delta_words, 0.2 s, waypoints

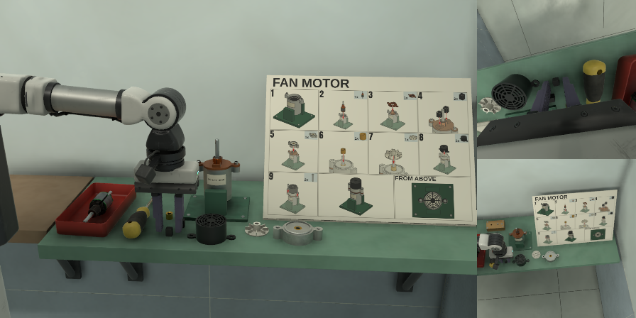R -129 450 877, 0 100 -1, -100 0 6, 26. Camera 472, 0 34 94, 100 0 0

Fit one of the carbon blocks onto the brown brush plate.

R down 1 tipaway 0 close 4
